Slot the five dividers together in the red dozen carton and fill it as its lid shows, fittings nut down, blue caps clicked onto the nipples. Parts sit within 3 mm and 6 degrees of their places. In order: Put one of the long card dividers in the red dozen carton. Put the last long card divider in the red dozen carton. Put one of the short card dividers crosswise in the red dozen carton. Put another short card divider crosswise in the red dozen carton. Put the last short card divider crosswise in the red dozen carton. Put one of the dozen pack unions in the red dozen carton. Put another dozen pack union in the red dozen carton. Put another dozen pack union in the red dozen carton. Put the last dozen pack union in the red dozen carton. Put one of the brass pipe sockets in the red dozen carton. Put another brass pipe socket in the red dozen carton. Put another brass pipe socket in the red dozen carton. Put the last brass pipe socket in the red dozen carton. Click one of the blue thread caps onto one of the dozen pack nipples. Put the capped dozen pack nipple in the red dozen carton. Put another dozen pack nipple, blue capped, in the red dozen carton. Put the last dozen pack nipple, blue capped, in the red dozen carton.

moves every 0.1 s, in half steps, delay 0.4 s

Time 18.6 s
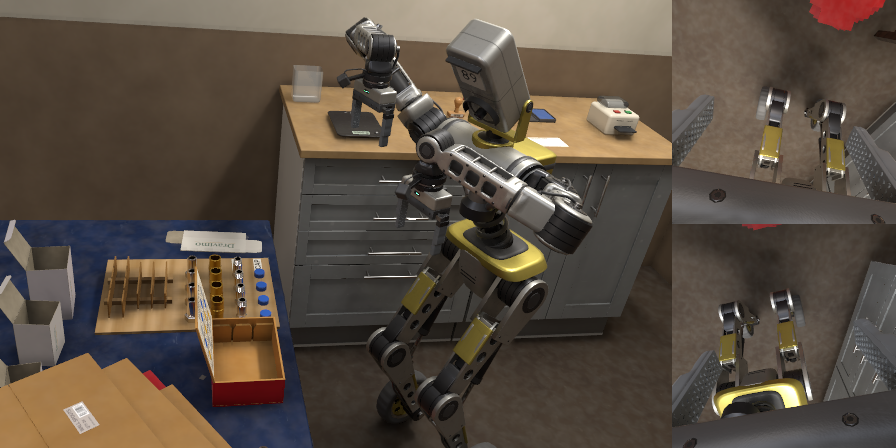C531 R538665632500600500447500585110e534624702 L564690556500600500446500584110e621652515

hold
B501500504
B503500514
B507500528
B510500542
L501500497 B513501553
R501500497 B515501562
B516501569
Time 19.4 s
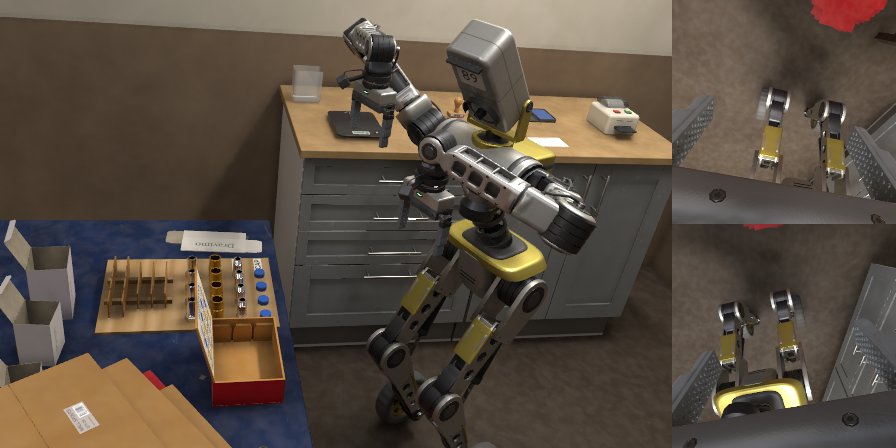C531 R538665629500600500444500583110e532624701 L566690554500600500444500583110e623652515

B517501573
B517501574
B517501571
B515501566
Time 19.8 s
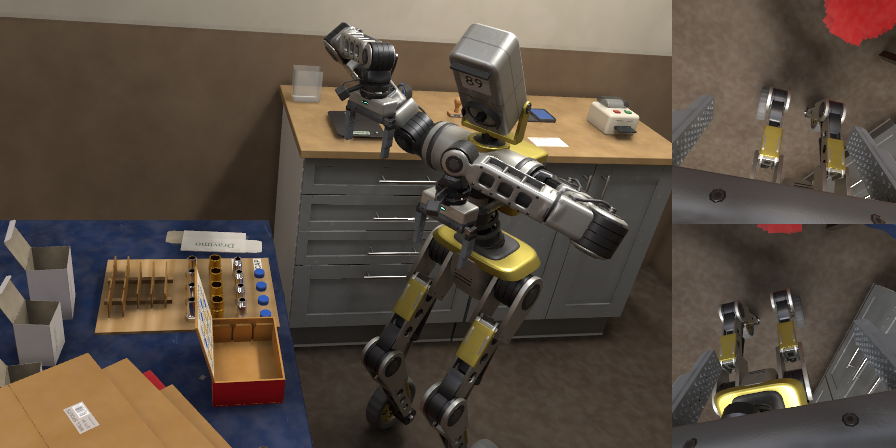C531 R536665611500600500431500572110e519624683 L576690541500600500431500572110e638652513

R500500500 B514501558
B511501548
B509500537
R499500503 B505500523
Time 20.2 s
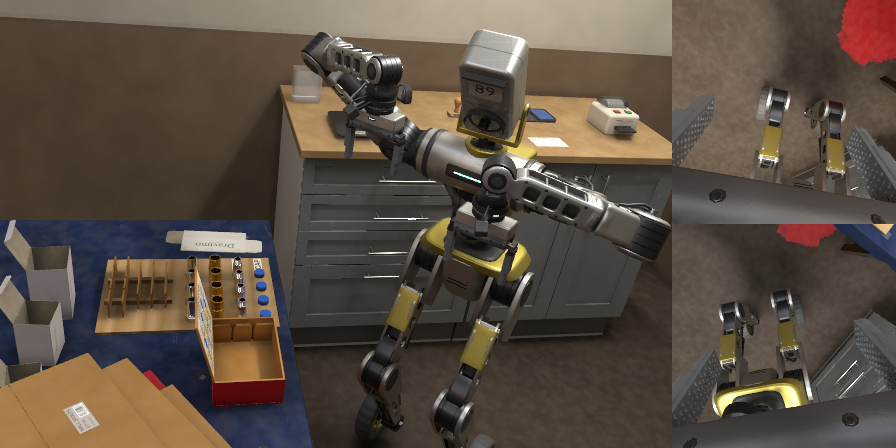C531 R538665588500600500417500556110e506624654 L592690528500600500417500555110e659652515

L498500501 B503500509
B507500497
L498500501 B519500489
B533500483
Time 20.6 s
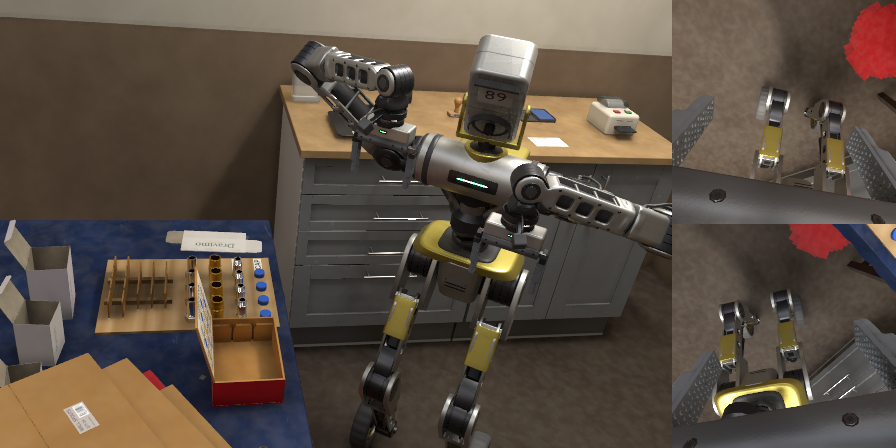C531 R542665573500600500410500544110e501624632 L604690522500600500410500544110e673652518

B545499478
B554499473
R498500501 B560498470
B562498468
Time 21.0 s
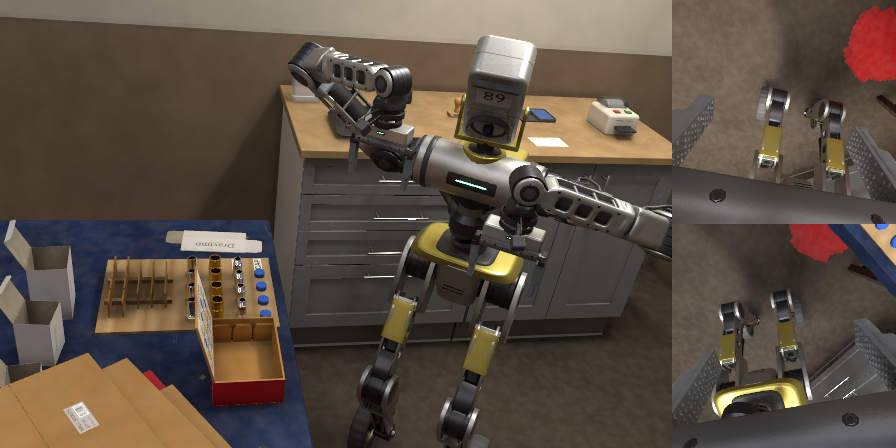C531 R539665570500600500411500545110e499624629 L600690518500600500411500545110e671652515

B561498469
B556499472
B547499476
R501500502 B537499481
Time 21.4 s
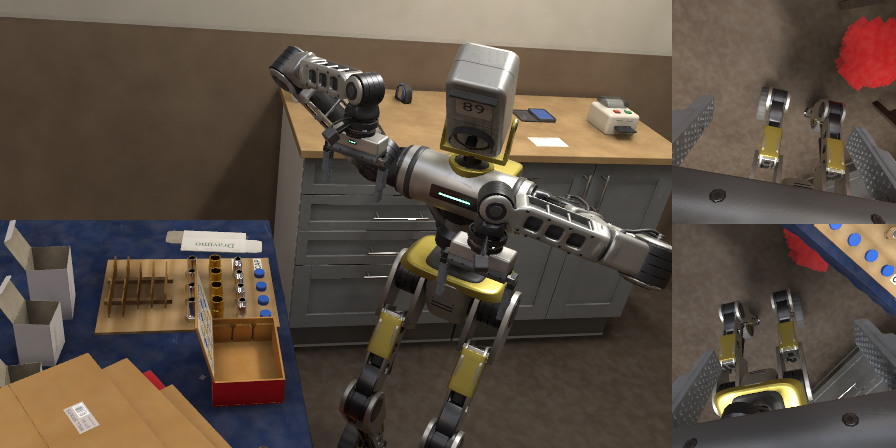C531 R521665553500600500415500553110e486624615 L576690495500600500415500553110e646652483

B525499487
B511500494
hold
hold
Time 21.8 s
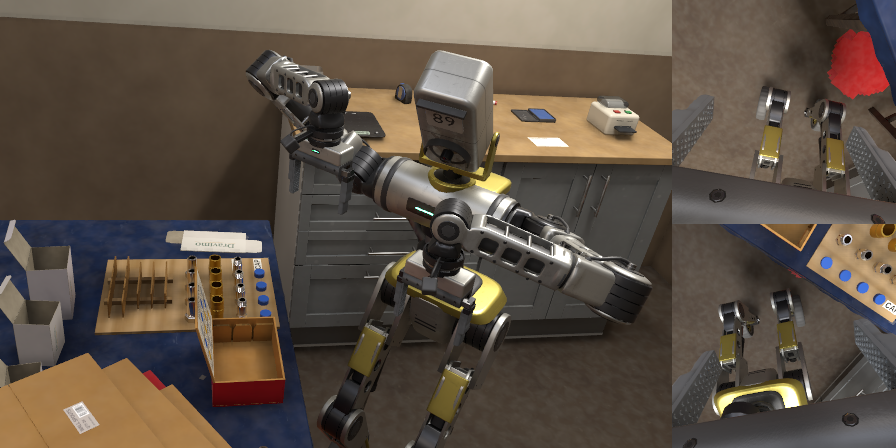C531 R507665542500600500419500559110e478624607 L558690480500600500419500559110e629652466

hold
hold
R499500498
hold
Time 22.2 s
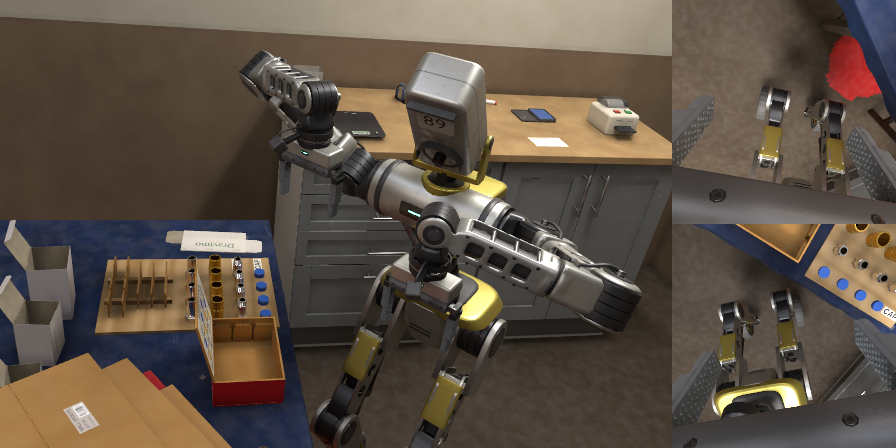C531 R504665540500600500420500560110e474624604 L555690477500600500420500560110e622652460

hold
R484514508500510500460
R466528518500522500460
R452538525500530500460
R444542528500536500460
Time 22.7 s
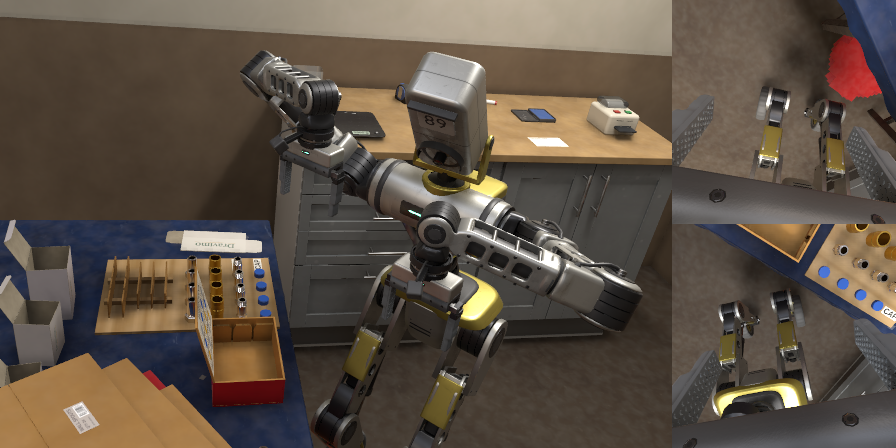C531 R504665540500600500420500560110e474624604 L554690477500600500420500560110e622652460

R440546528500538500463e482540545
R440546528500538500500e480548539
R437544526500536500500e476556534
R435546525500536500500
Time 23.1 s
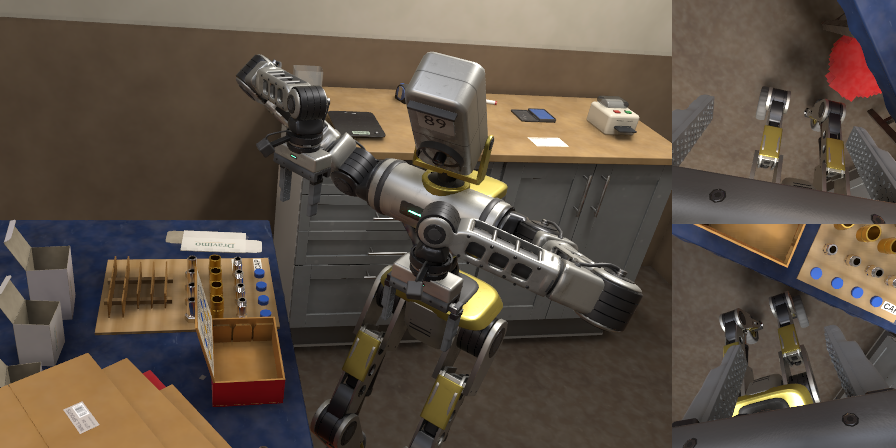C531 R497670543500600500430500571062e471629609 L554690477500600500420500560110e622652460

R435546525501538502500
R434546523501538502500
R431544520501538502500
R431546520500538500500
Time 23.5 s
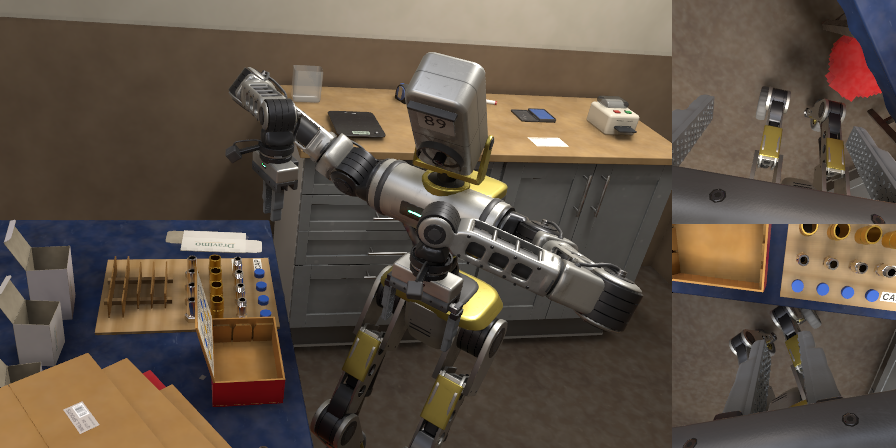C531 R484680549501600500452501588025e467639618 L554690477500600500420500560110e622652460

R429546521500536500500
R430544518500536500500
R438538516501538502500
R445534513501538502500
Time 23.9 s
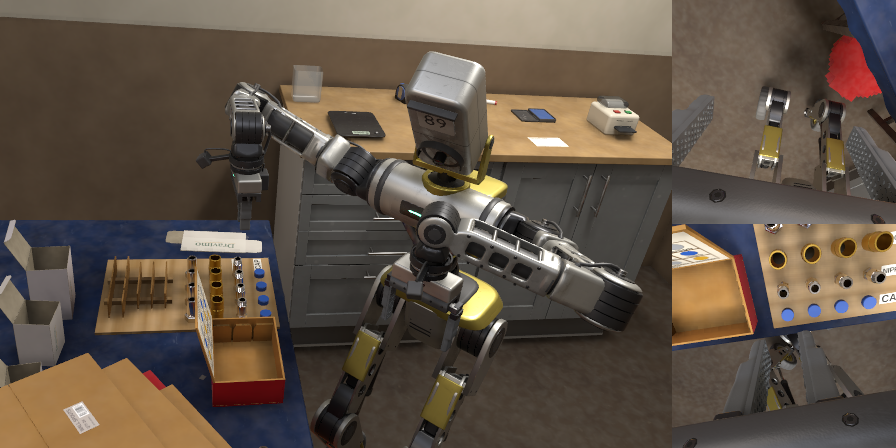C531 R469690554500600500479500598025e464650625 L554690477500600500420500560110e622652460

R448530510501538502500
R448530510500536500500e497522503
R446530510500536500500
R445532511500538500500
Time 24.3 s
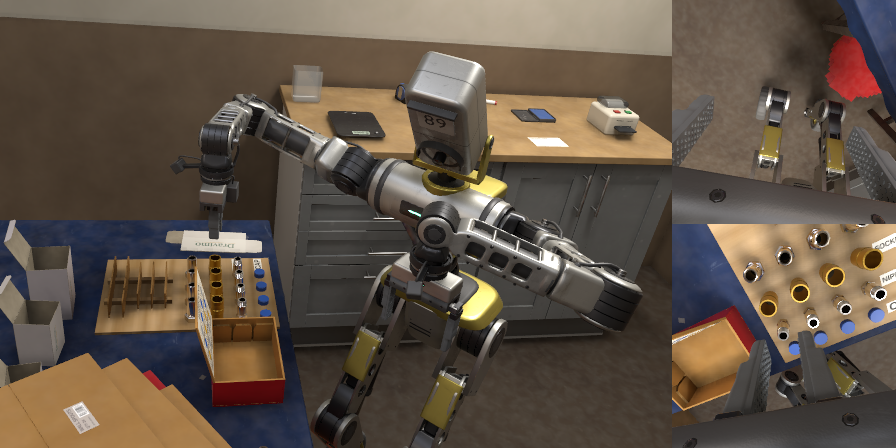C531 R455700559500600500508500600025e464658629 L554690477500600500420500560110e622652460

R446530508499538503500
R446530508501536502500
R446532508500536500500
R443532507500538500500
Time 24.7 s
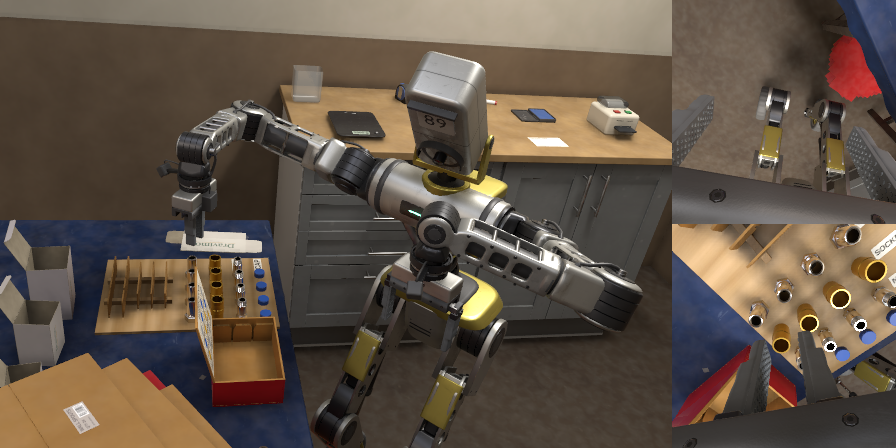C531 R443707561501600500535500594025e463662629 L554690477500600500420500560110e622652460

R441530508501538502500
R441530508501536502500e491510480
R443532507498536501500
R443532505498538501500
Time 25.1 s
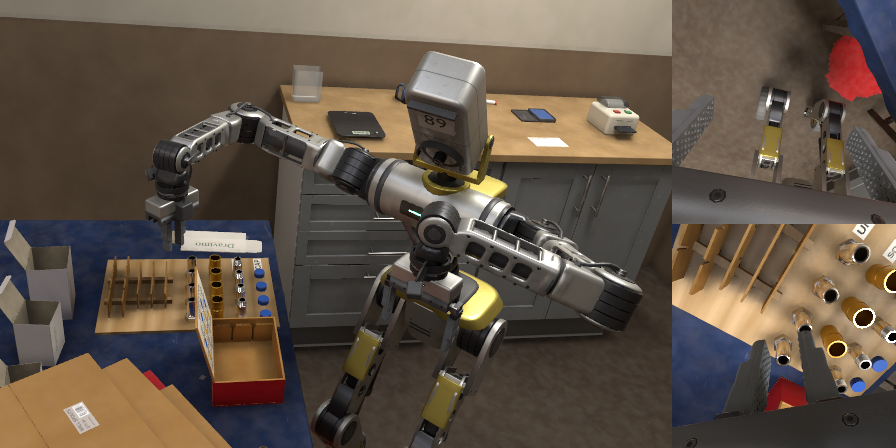C531 R431714563501600500560500580025e462663628 L554690477500600500420500560110e622652460

R440528504501538502500
R440530504501536502500
R440532504500536500500
R440530504500536500500
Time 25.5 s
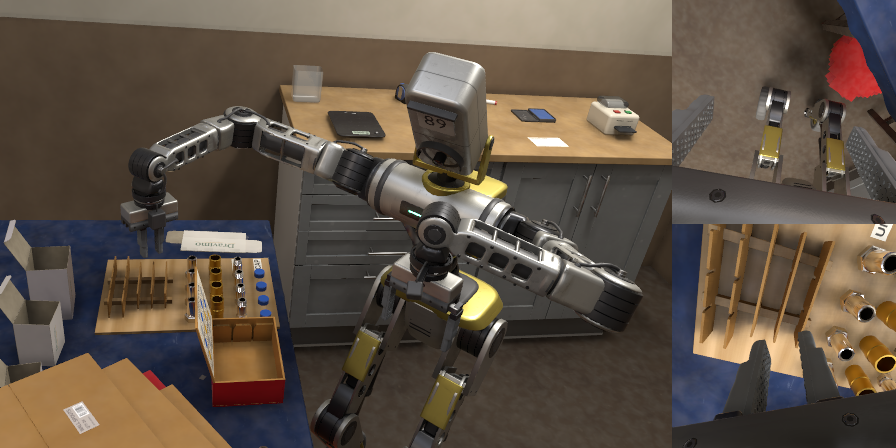C531 R418721565501600500580499560025e460664624 L554690477500600500420500560110e622652460

R448526503501532502500
R459520504501524502500
R477510502499512503500
hold
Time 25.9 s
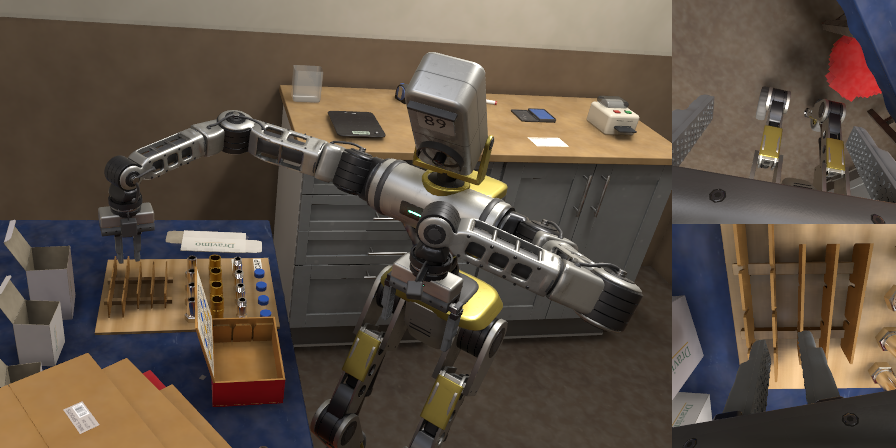C531 R404728567501600500595499531025e457665612 L554690477500600500420500560110e622652460

R500500500500500500500
hold
R500500500
R501504502500500500494
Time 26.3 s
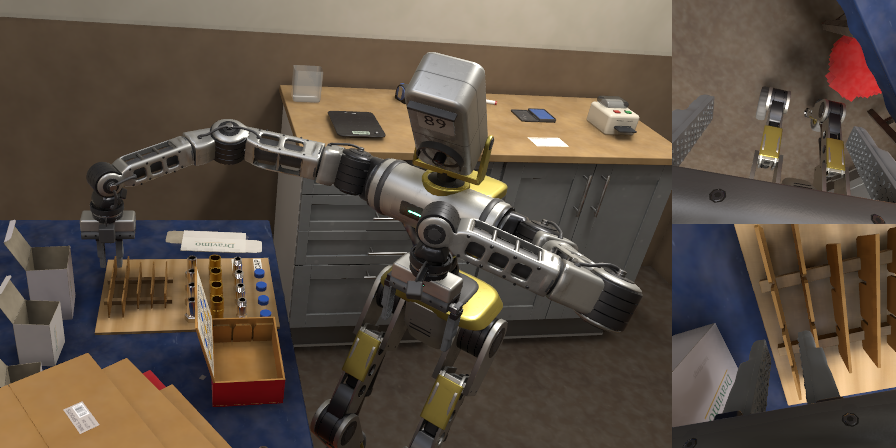C531 R397732567500600500599500517025e456666607 L554690477500600500420500560110e622652460

R500522500
R499540498
R499546498
R500544500
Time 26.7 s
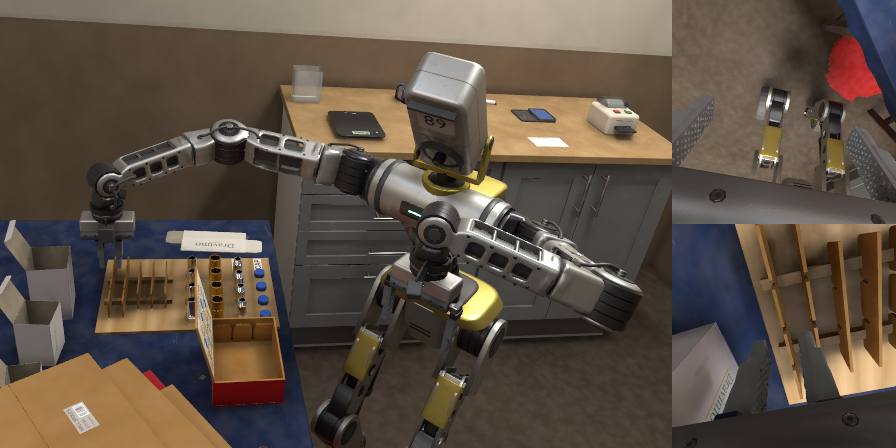C531 R397732567500600500599500517025e456666606 L554690477500600500420500560110e622652460

R500528500
R499510498
hold
R500500500
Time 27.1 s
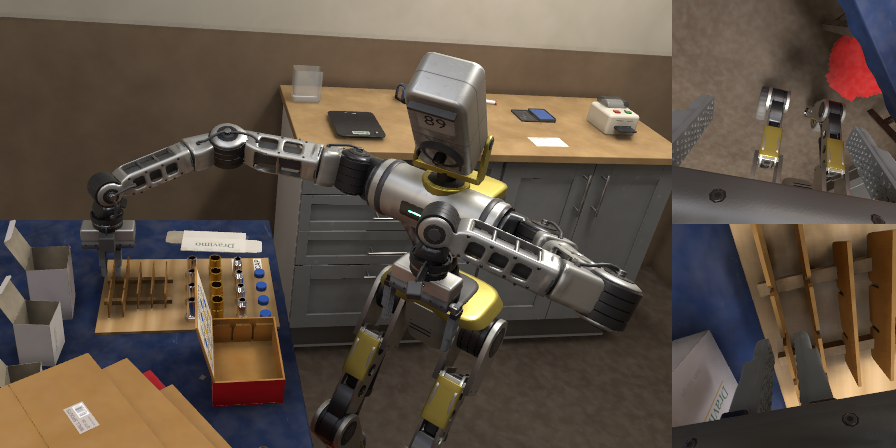C531 R396739567500600500599500517019e456669605 L554690477500600500420500560110e622652460

R500500500500502500482
hold
R500500500500500500500
hold
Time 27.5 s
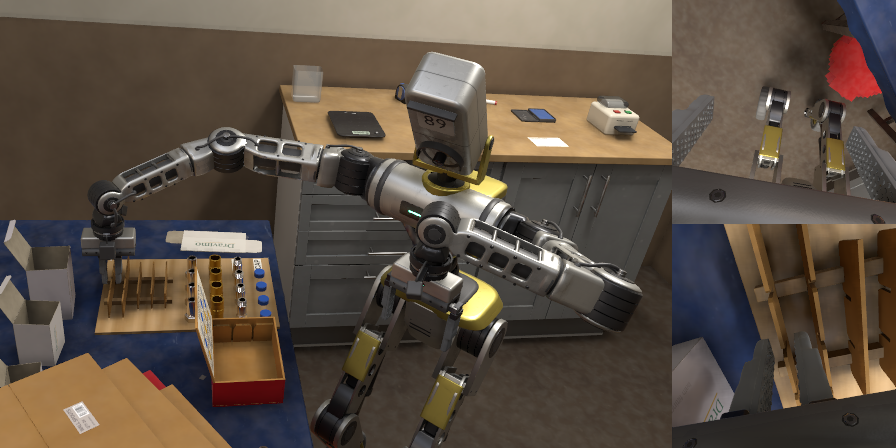C531 R396742567500600500599500517019e456671604 L554690477500600500420500560110e622652460

R500496500
R500468500
R505438502
R532426506
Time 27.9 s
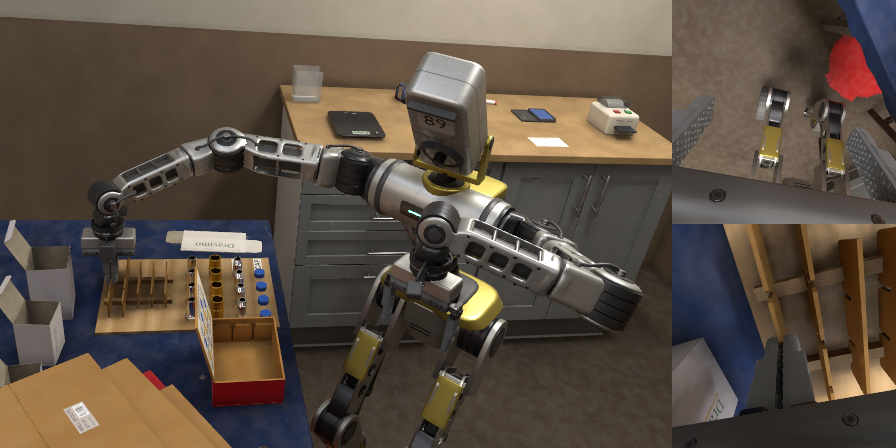C531 R396742567500600500599500516002e456671604 L554690477500600500420500560110e622652460

R560432513
R586456516
R603480517
R611494514
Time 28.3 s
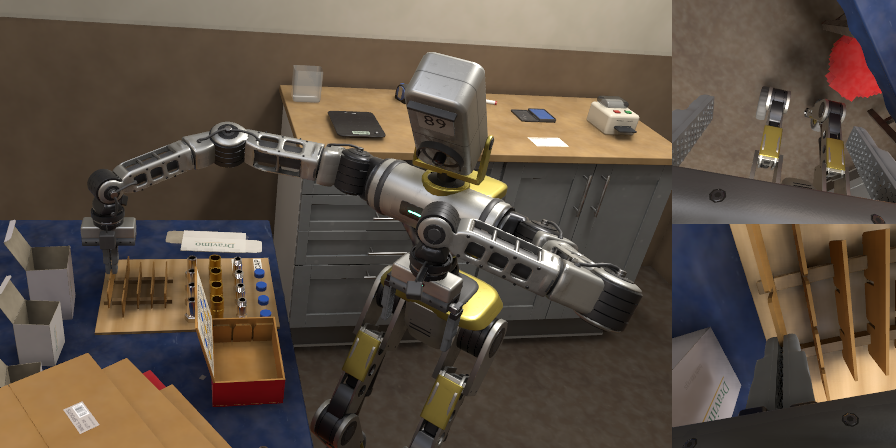C531 R398734567500600500599500516002e456668606 L554690477500600500420500560110e622652460

R611500508
R611502495
R610502481
R606502465
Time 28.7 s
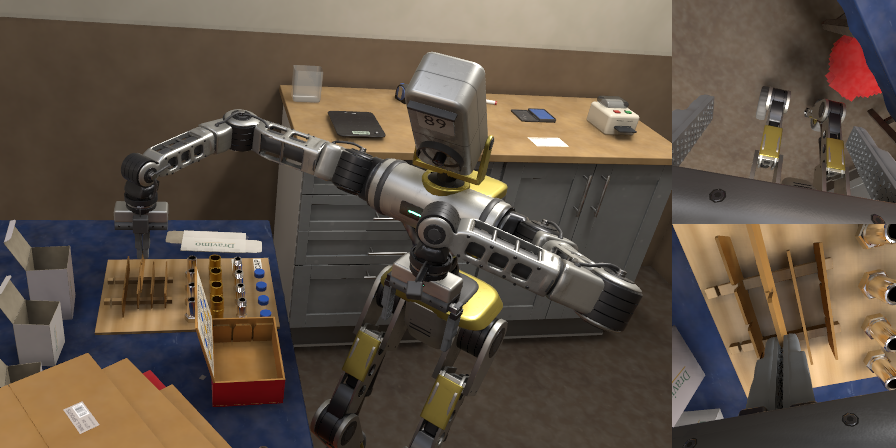C531 R420725570499600500599501517002e462668629 L554690477500600500420500560110e622652460

R601504450
R591504434e480468456
R581502423e474454431
R569500412
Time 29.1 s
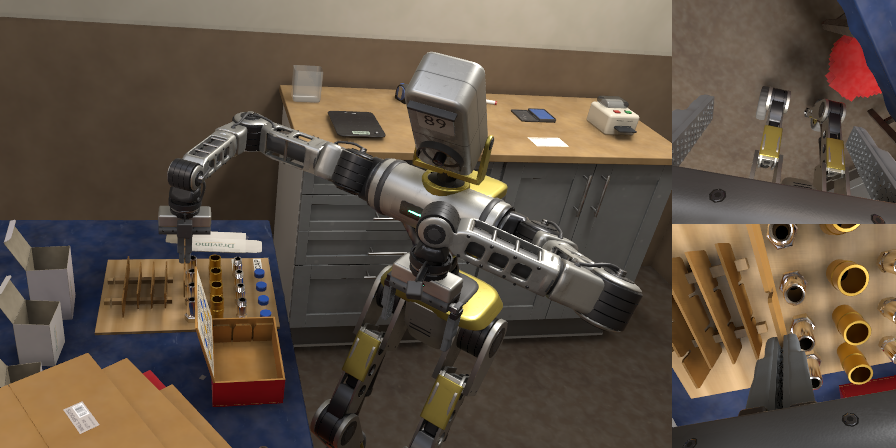C531 R441725567499600500599501516002e465671635 L554690477500600500420500560110e622652460

R560504405
R550504400
R542502396
R534502393e502472385
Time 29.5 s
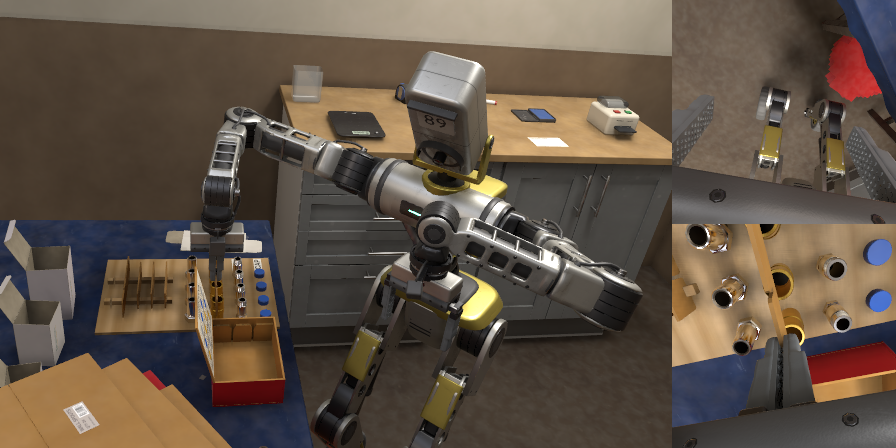C531 R459726552499600500599500517002e461665626 L554690477500600500420500560110e622652460

R529502395
R521500410
R513502430
R505500460498498501500
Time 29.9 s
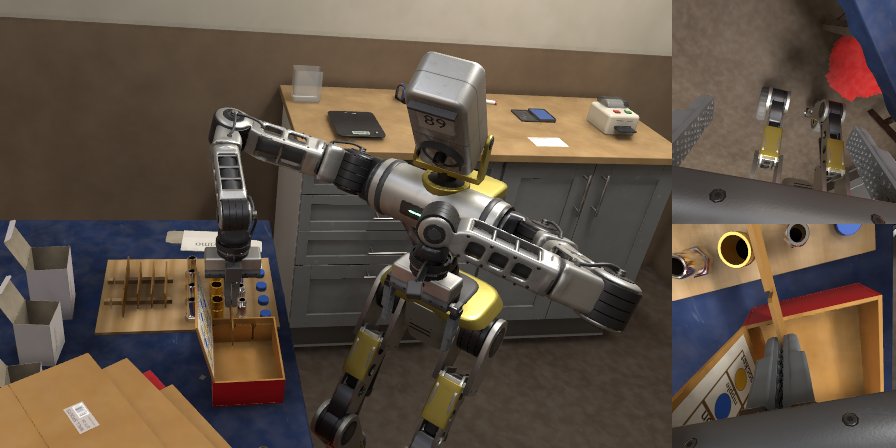C531 R469726530500600501599500516002e457658603 L554690477500600500420500560110e622652460

R502500487
hold
hold
hold
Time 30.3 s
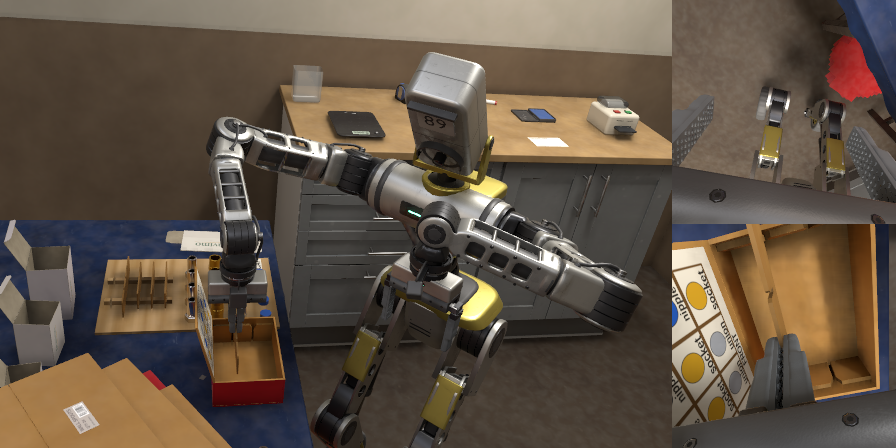C531 R473727512500600500599500517002e459655582 L554690477500600500420500560110e622652460

hold
R500512500
R500524500
R500534500
R500540500
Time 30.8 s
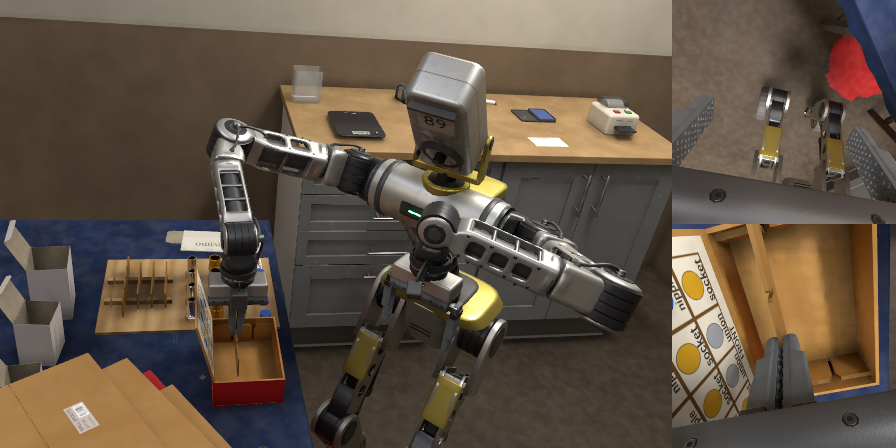C531 R473727512500600500599500517002e460655581 L554690477500600500420500560110e622652460

R500550500
R500554500
R500546500
R500532500
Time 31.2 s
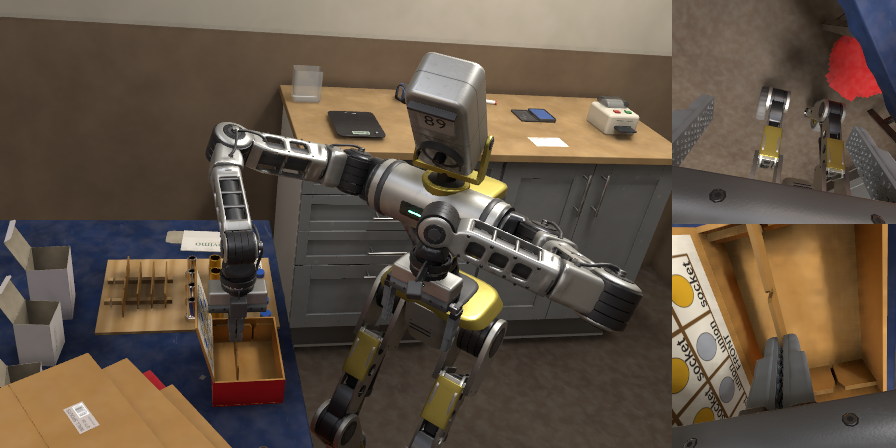C531 R473732512500600500598500517002e459657580 L554690477500600500420500560110e622652460

R500516500
R500506500
hold
hold
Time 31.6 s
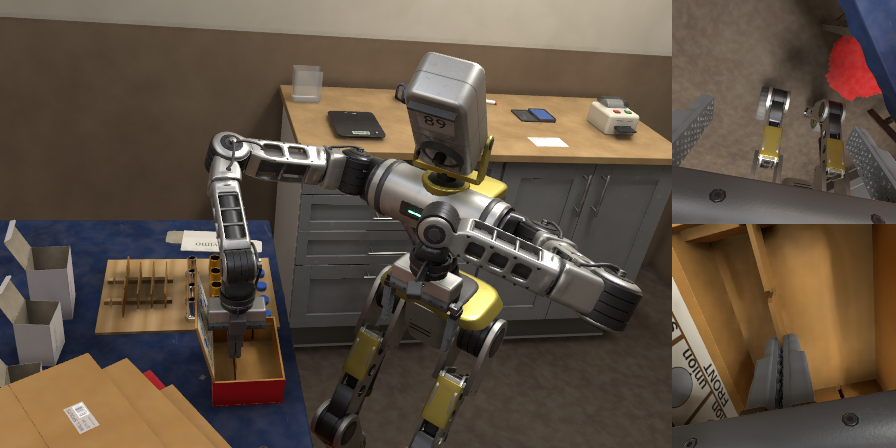C531 R473743512500600500599500517002e459662578 L554690477500600500420500560110e622652460

R500502500500500500512
hold
hold
hold
R501484502
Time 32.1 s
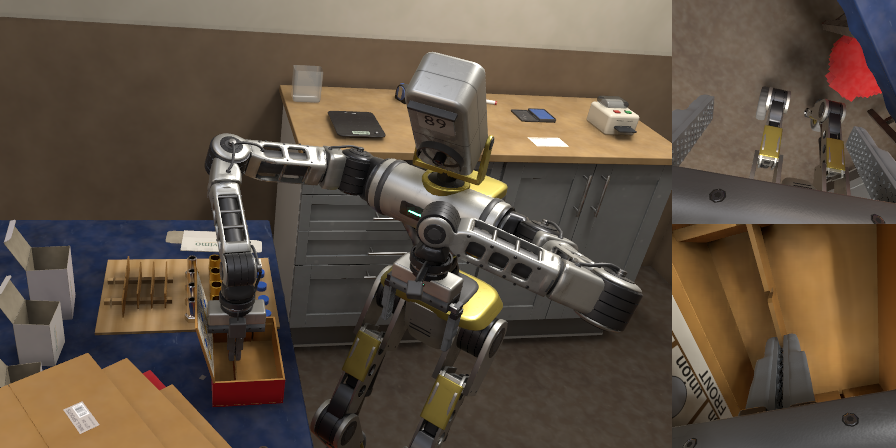C531 R473744512500600500599500517007e459663577 L554690477500600500420500560110e622652460

R499454504e501474510
R496440525e497464535
R490448561
R483470591
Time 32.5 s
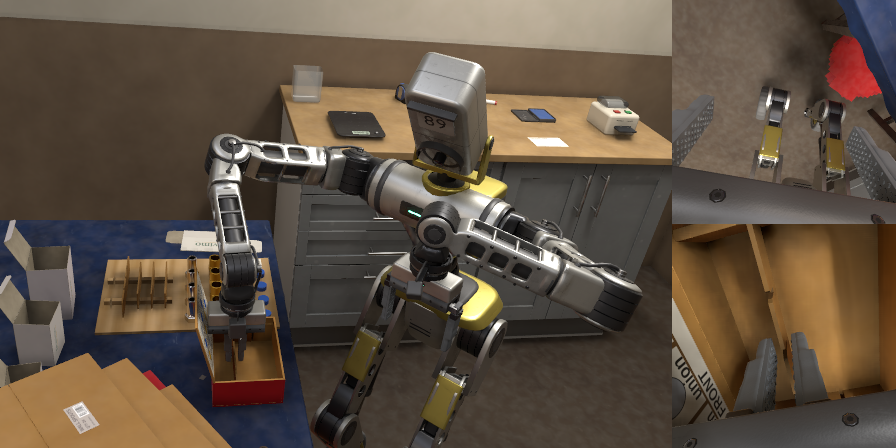C531 R473743512500600500599500517014e459662578 L554690477500600500420500560110e622652460

R478488605
R472496607502500499510
R463500606
R453500601
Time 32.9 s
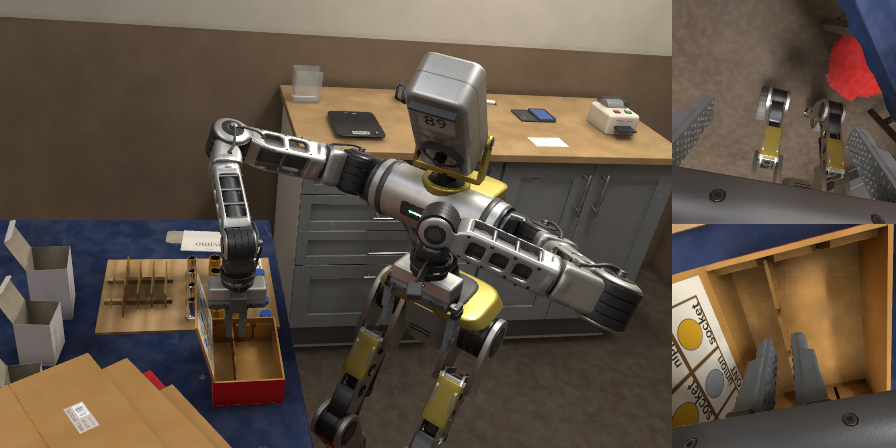C531 R471732524499600500599501517014e457657592 L554690477500600500420500560110e622652460

R443500596
R429502588
R416502576
R407500562
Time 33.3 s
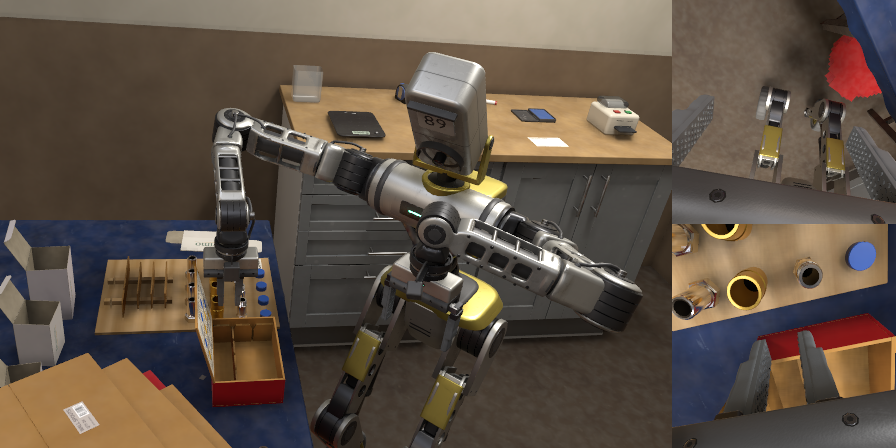C531 R464732547500600500599500517024e459663617 L554690477500600500420500560110e622652460

R398498548
R393500533
R389500522
R386498508
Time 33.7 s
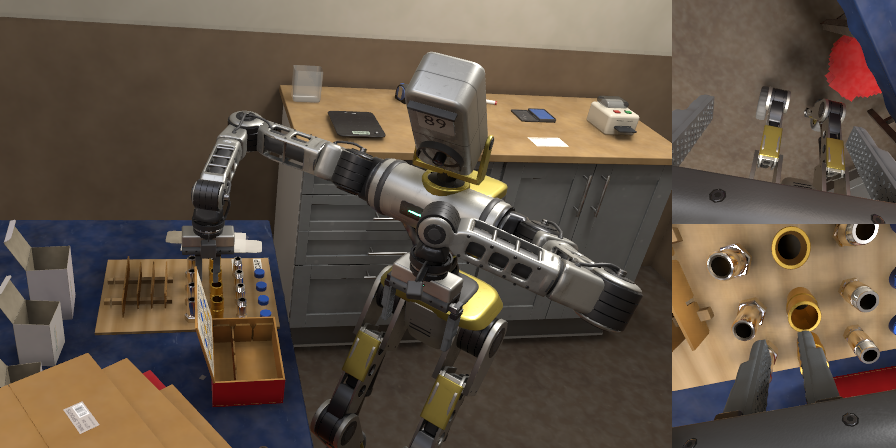C531 R447732564500600500599500517024e464671633 L554690477500600500420500560110e622652460

R385498498
R395500490
R414500486
R442498486
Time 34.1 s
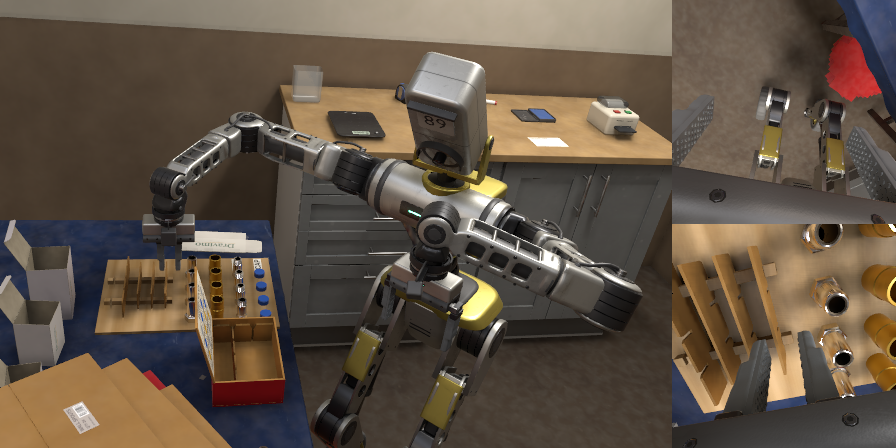C531 R426732570501600500599499517024e464670632 L554690477500600500420500560110e622652460

R474498492
R494500496
hold
hold
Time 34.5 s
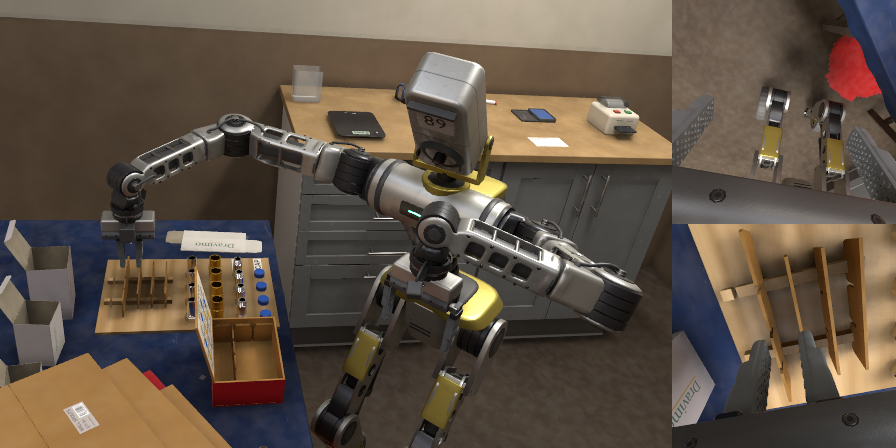C531 R405732568501600501599499517024e458667616 L554690477500600500420500560110e622652460

R499522498500500500494e501498496
R499544498
R498550501500502500500
R500544500
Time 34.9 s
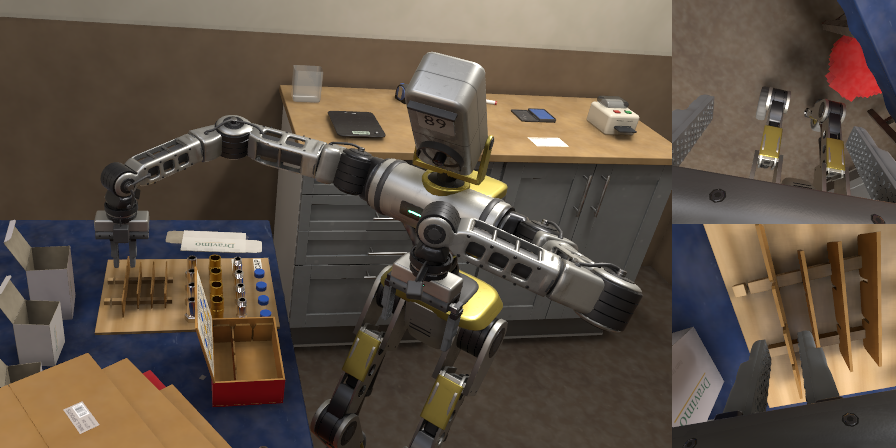C531 R404732568500600500598500517024e458667615 L554690477500600500420500560110e622652460

R500526500
R499510498
R500502500
hold
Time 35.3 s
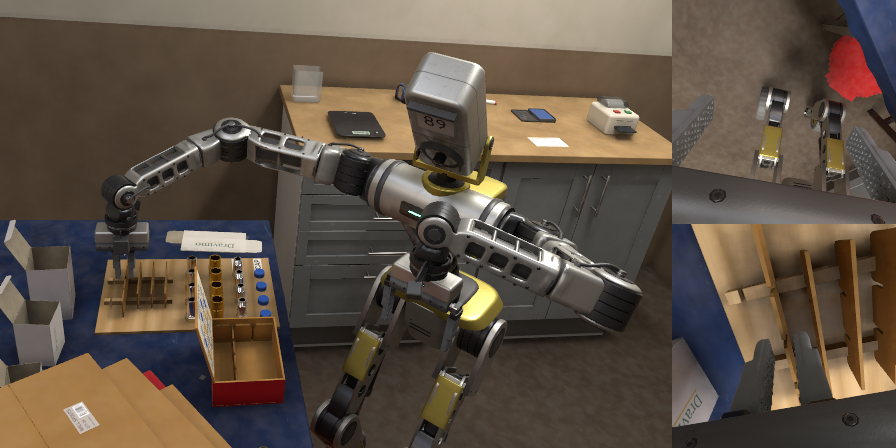C531 R404740568500600501599500516018e457668614 L554690477500600500420500560110e622652460

R500500500500500500482
hold
hold
hold
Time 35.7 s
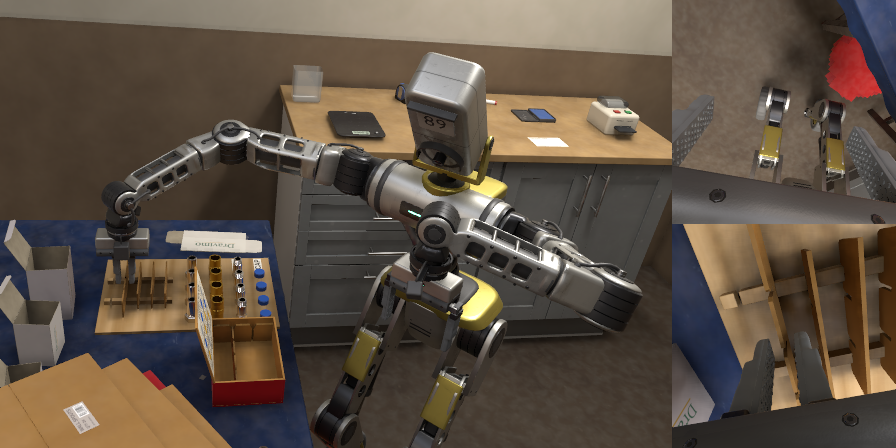C531 R404743568500600500599500516018e457669613 L554690477500600500420500560110e622652460

R500494500
R500468500
R506440500
R527422499
